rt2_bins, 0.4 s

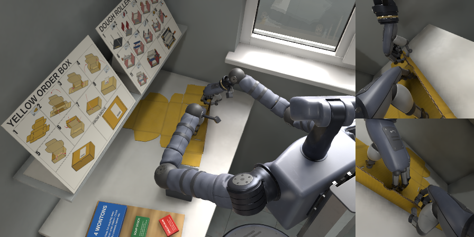R 661 -65 39, 0 1 -100, 67 75 1, 0, tips 20 37 105, 20 54 108, 6 45 62, -10 43 56, -22 42 51. L 592 44 25, 5 6 -100, -65 76 1, 94, tips 16 11 123, 21 -93 127, 5 -103 126, -13 -107 122, -28 -104 102. Base. Camera -261 660 1286, 56 -33 -76, -51 -86 0

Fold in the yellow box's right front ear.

0 108 128 128 129 127 93 255 127 126 130 128 130 129 128 128 128 128 128 128 128 128 128 142 140 128 122 134 98 0 128 128 128 128 122 126 128 127 128 128 128 128 128 128 128 128 128 128
